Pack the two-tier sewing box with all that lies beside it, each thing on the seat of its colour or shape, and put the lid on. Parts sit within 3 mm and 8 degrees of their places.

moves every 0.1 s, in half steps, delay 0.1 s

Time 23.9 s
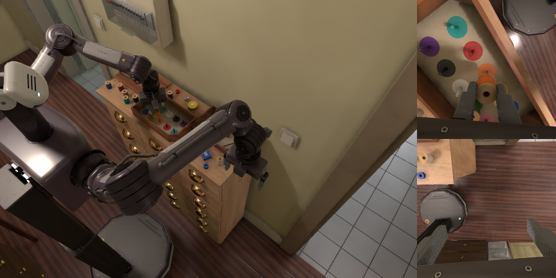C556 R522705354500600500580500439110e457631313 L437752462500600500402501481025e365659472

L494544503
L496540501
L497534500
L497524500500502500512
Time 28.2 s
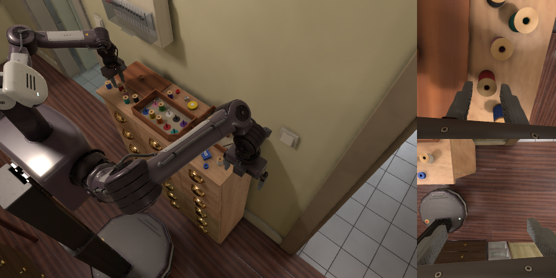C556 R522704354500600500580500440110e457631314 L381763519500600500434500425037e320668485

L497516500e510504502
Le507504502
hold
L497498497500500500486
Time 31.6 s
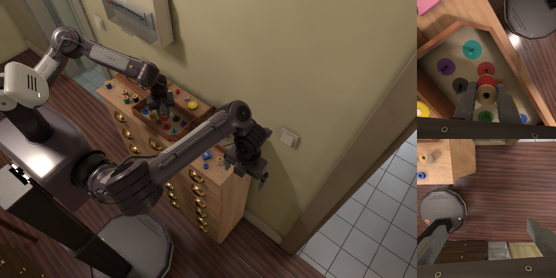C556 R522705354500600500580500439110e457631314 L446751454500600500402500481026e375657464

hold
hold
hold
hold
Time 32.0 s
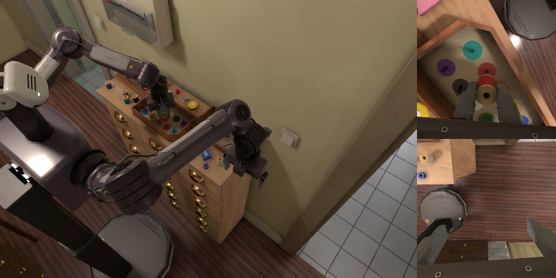C556 R522705354500600500580500440110e457631313 L446751455500600500402500481026e374657464

L496520501
L496540501
L496546501
L497540500
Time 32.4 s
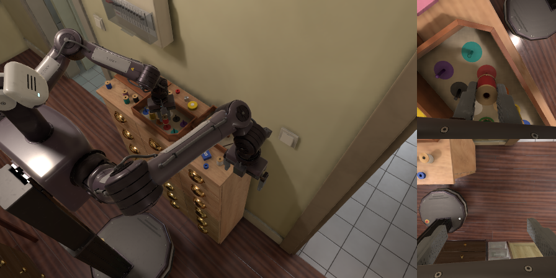C556 R522705354500600500580500439110e457631314 L446756455500600500402500481026e375659465

L497532500
L497524500500500500511
L496514498
hold
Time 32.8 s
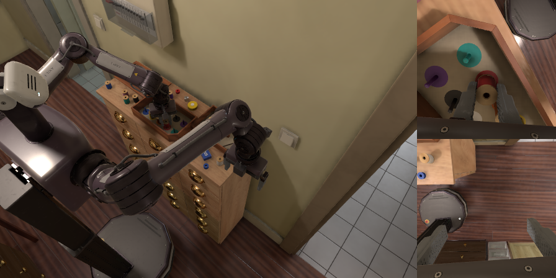C556 R522705354500600500580500440110e457631313 L446764455500600500402500481026e377664466

hold
hold
hold
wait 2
L497484500
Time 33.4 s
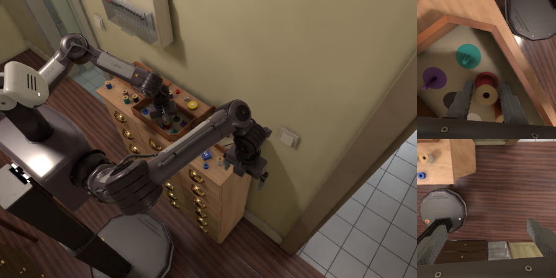C556 R522705354500600500580500440110e457631313 L446764455500600500402500481037e377664466

L494468503
L485454511501494499500
L472448523500488500500
L457462542500478500500
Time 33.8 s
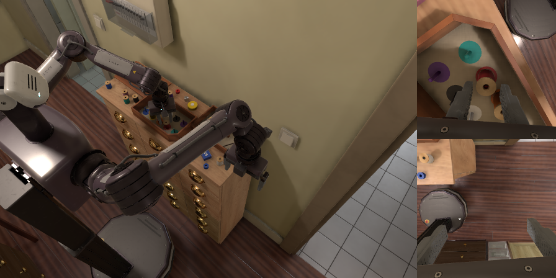C556 R522705354500600500580500440110e457631313 L444757456500600500402500478037e373659467

L443482556500472500500
L434494564500468500500
L433496566500466500500
L433496566500466500500
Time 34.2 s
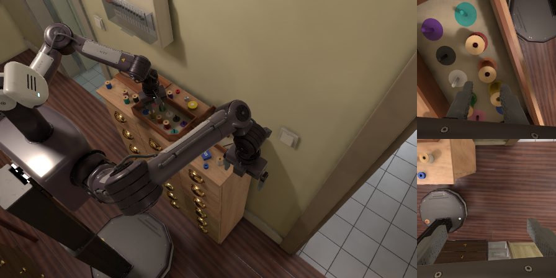C556 R522704354500600500580500440110e457631314 L432753469500600500410500457037e359658475

L434496564500466500500
L433496563500466500500
L434496564500466500500
L434496564500466500500
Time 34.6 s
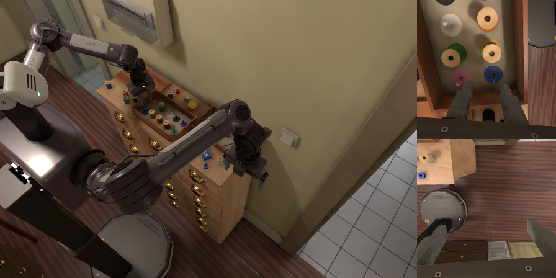C556 R522705354500600500580500439110e457631314 L420752482501600500422500438037e348659479

L436500563500468500500
L446514554501474501500
L458528540501480501500
L475530523500488500500
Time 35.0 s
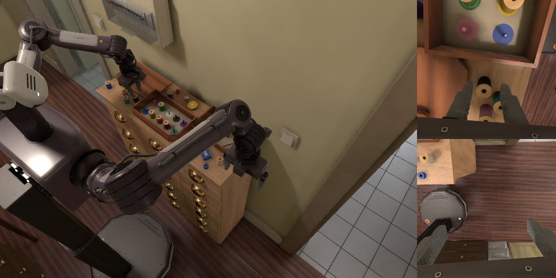C556 R522704354500600500580500440110e457631314 L406754497500600500440500420037e335662483

L488524508500494500500
L496512501
hold
hold
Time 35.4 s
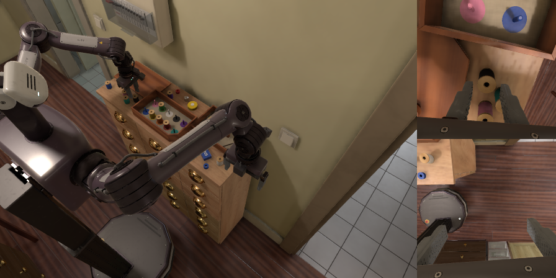C556 R522705354500600500580500440110e457631314 L404759499500600500444500417037e335664484

L496498498
L496502498
L496516498e508504500
L496532498e513510502
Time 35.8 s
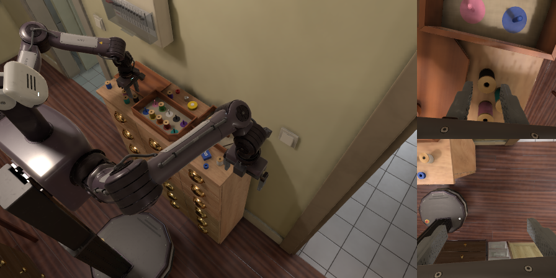C556 R522705354500600500580500440110e457631314 L404759499500600500444500417037e335664484

L496534498
L497528500
L497516500
hold
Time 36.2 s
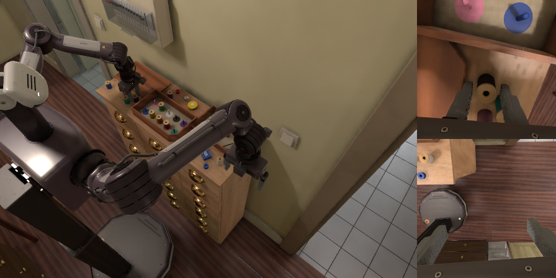C556 R522705354500600500580500440110e457631314 L404766499500600500444500417037e336666484

hold
L496498498500500500486
hold
hold
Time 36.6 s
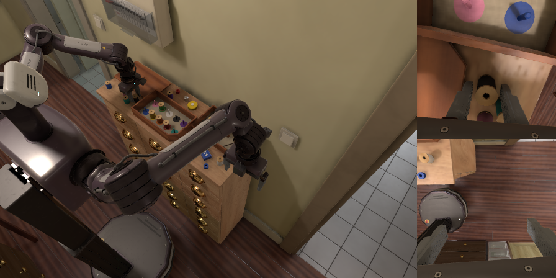C556 R522705354500600500580500440110e457631314 L404766499500600500444500417037e336667484

hold
hold
hold
L497496500
L499484499
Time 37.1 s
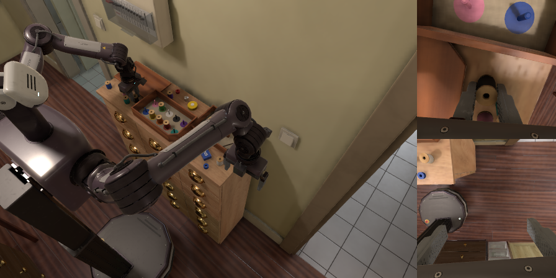C556 R522705354500600500580500440110e457631314 L404766499500600500444500417026e337667484

L502468496500502500500
L505444493500504500500
L512424489500506500500
L525430480500510500500
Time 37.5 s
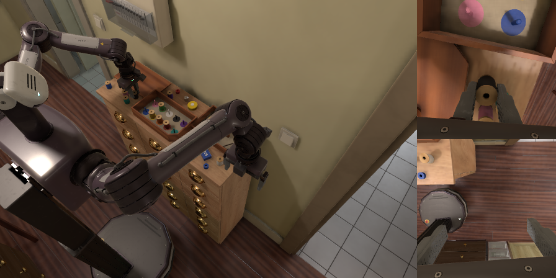C556 R522705354500600500580500440110e457631314 L406755498500600500442500419026e336661483

L541452471500516500500
L562474461500522500500
L578488452500528500500
L584494446500530500500
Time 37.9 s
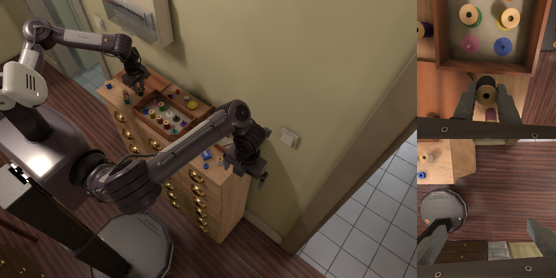C556 R522705354500600500580500439110e457631314 L419748489499600500429500430026e348658479

L584494446499530499500
L582494445500530497500
L581494446500530497500
L579492448500530500500
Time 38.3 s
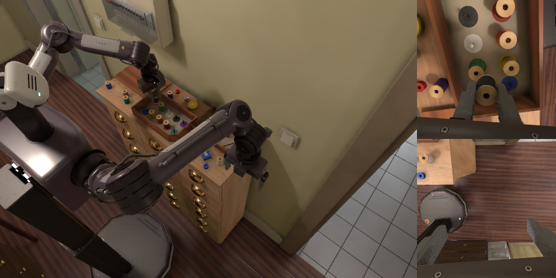C556 R522705354500600500580500440110e457631314 L436747479500600500416500446026e361657474

L578496449500530500500
L568508455501526499500
L551520465501520499500
L529522479499512499500
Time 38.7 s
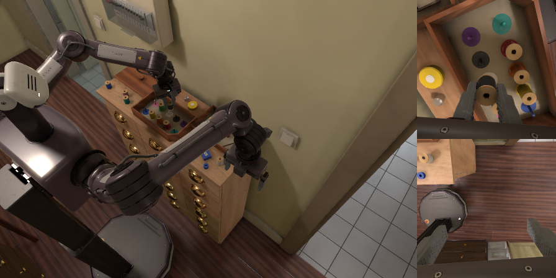C556 R522705354500600500580500439110e457631313 L453748468500600501407500464026e378659462

L512520492499506499500
L499512499
hold
hold
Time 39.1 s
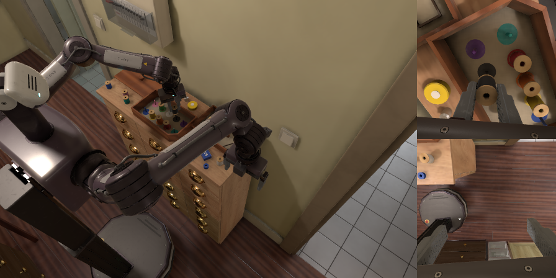C556 R522704354500600500580500440110e457631313 L456752466500600500405500469026e382662459

hold
hold
hold
L496518501
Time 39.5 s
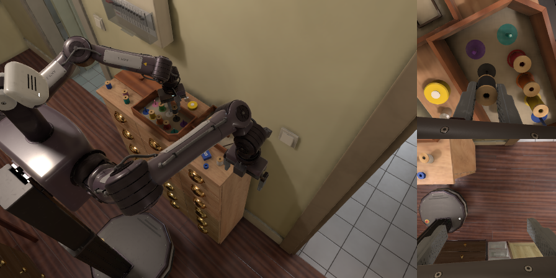C556 R522705354500600500580500439110e457631313 L456751466500600500405500469026e383662459

L496538501
L494546500
L496540498
L496534498
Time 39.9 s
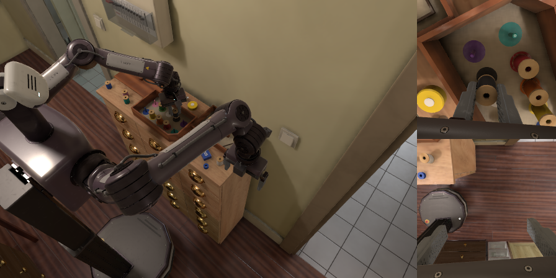C556 R522705354500600500580500440110e457631314 L456761466500600500405500469026e384667460

L496524498500500500511
L494512500
hold
hold
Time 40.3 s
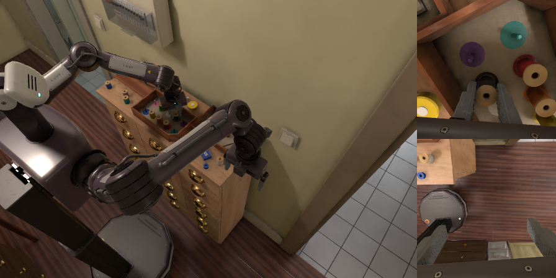C556 R522705354500600500580500439110e457631313 L456764466500600500405500469036e384669461

L496498498
hold
hold
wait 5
L496484498
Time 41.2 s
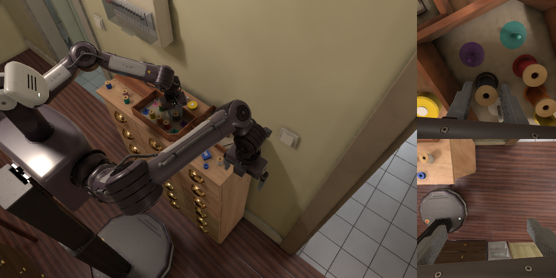C556 R522705354500600500580500439110e457631313 L456764466500600500405500469037e384669461

L493468501
L480454507501498499500
L462448518503496500500
L442462534504494502500
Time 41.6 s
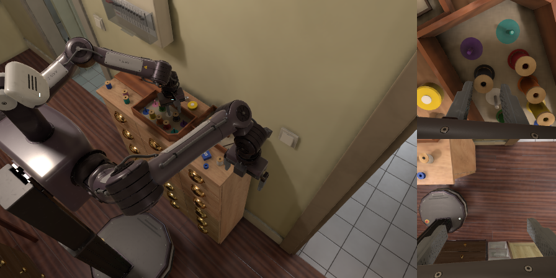C556 R522705354500600500580500440110e457631313 L453755468500600501406500467037e380663463

L424484544504492502500
L414494551504490502500
L411496553504490502500
L409496555504490502500e438482529
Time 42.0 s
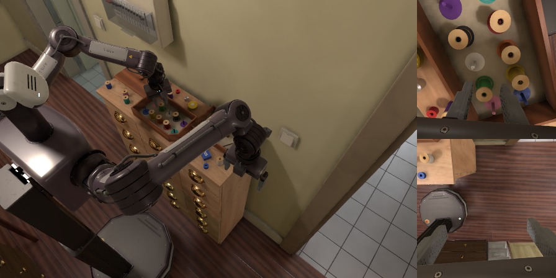C556 R522704354500600500580500440110e457631314 L438753478499600504408501462037e369659470

L409498552504490504500
L410496549504490504500
L409496552505490503500
L409496555504492502500
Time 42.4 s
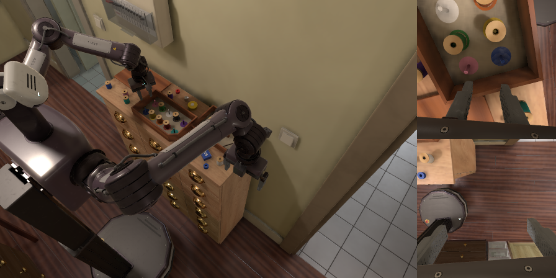C556 R522705354500600500580500439110e457631313 L418752490496600507411500455037e353655476

L408498553504492502500
L409496552505490503500
L415500549505490503500
L428514540503492503500
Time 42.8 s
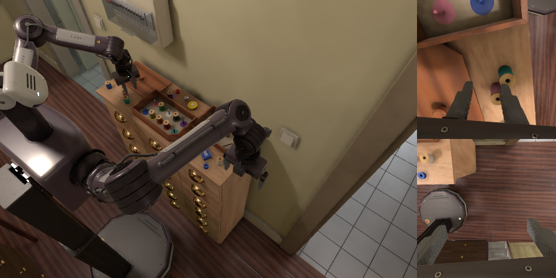C556 R522704354500600500580500440110e457631313 L399752502494599511414501448037e336655480

L447526531503494503500
L468528518
L485524508
L494514500
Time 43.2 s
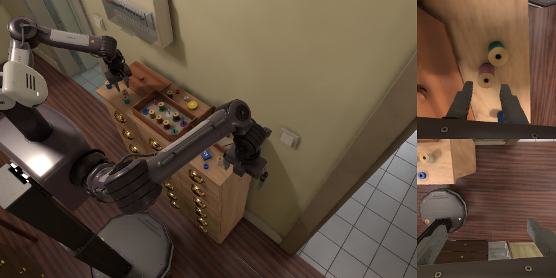C556 R522705354500600500580500439110e457631314 L389758508492599512416500445037e329658482

hold
hold
hold
hold
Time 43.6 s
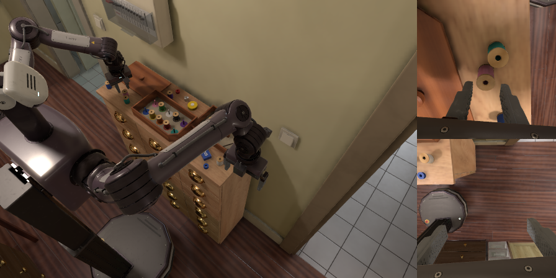C556 R522705354500600500580500440110e457631313 L389759507492599512416500445037e329658482

hold
L499500501
hold
hold
L499498499
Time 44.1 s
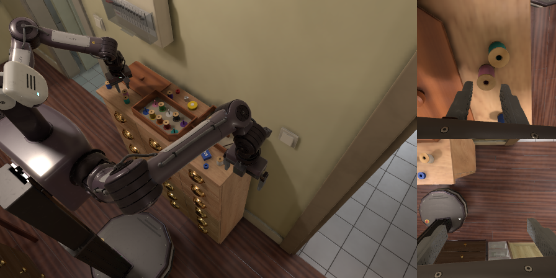C556 R522705354500600500580500440110e457631314 L389759508492599512416500445037e329658482

hold
hold
L497516500
L497534500e506532513
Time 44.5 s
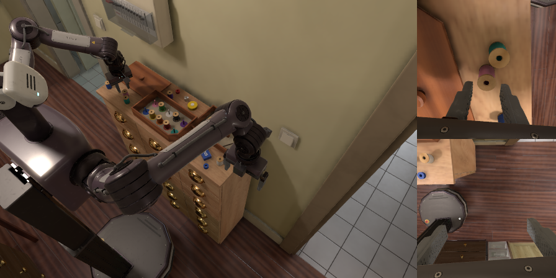C556 R522705354500600500580500440110e457631314 L389760508492599512416500445037e329659482

L497536500e502540514
L496528501e504530510
L497516500
hold
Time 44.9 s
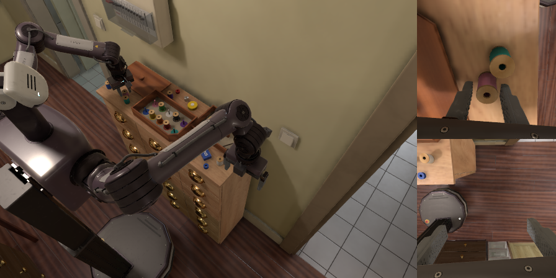C556 R522704354500600500580500440110e457631314 L389766508492599512416500445037e329664484

hold
L496498498500500500486
hold
hold
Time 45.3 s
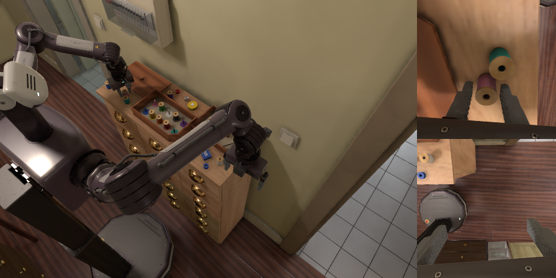C556 R522705354500600500580500439110e457631314 L389766508492599512416500445037e330665484

hold
hold
hold
L497496497
L497482500
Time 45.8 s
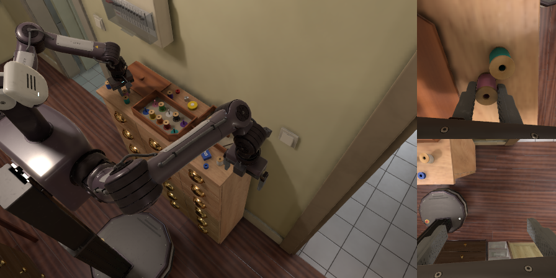C556 R522705354500600500580500440110e457631314 L389766508492599512416500445027e329665484

L499466499
L504446496
L516434491
L542444478500504500500
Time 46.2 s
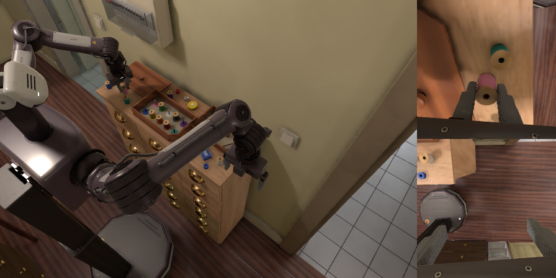C556 R522704354500600500580500440110e457631314 L391755507493599512416500445027e329660482

L568462468500508500500
L586474464500508500500
L590478460500508500500e586484479
L591478458500508500500e590474465
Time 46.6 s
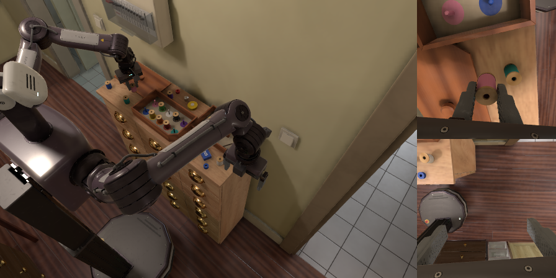C556 R522705354500600500580500439110e457631314 L409749499493599512413500451027e344656479

L586480461501508499500e587480462
L571496466501508499500
L555514472499506499500
L533524483499504499500
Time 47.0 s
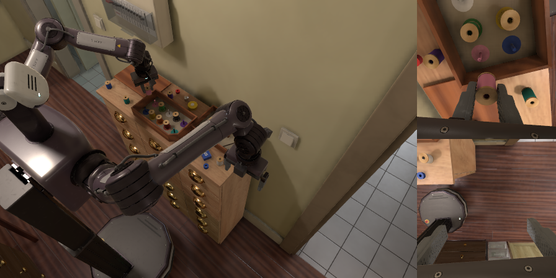C556 R522705354500600500580500439110e457631314 L425747492493599513411500455027e357654474

L514524495
L501514499
hold
L496498498
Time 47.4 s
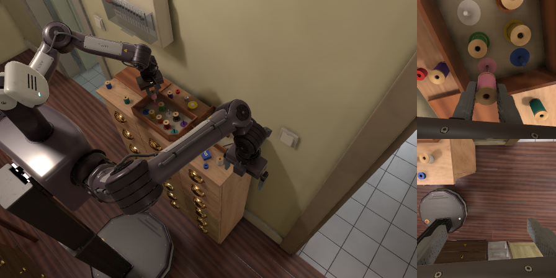C556 R522705354500600500580500440110e457631314 L429752491494599512410500456027e363657473

hold
L497502500
L496518501
L494536503
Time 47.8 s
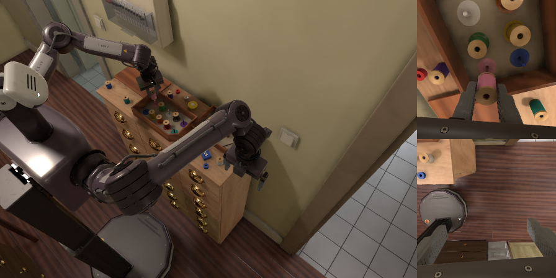C556 R522705354500600500580500439110e457631314 L429753491494599513410500456027e363658473

L496544501
L496542498
L496534498
L496526498500500500510
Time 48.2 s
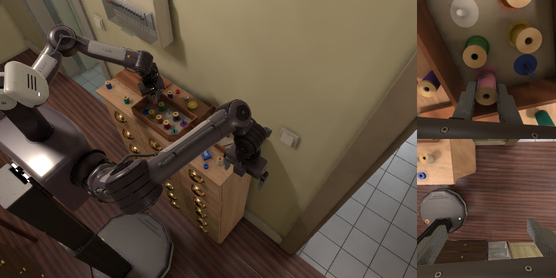C556 R522705354500600500580500440110e457631314 L429762491494599512410500456027e364662474

L496512498
L496502498
hold
hold
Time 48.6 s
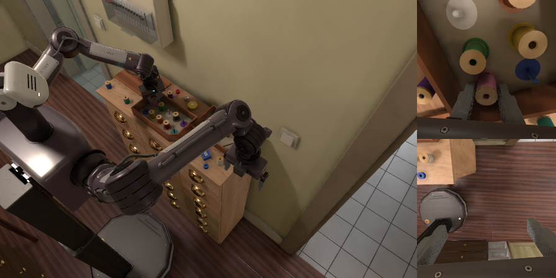C556 R522705354500600500580500439110e457631313 L429764491494599513410500456037e365664474

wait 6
L494498500
hold
hold
hold
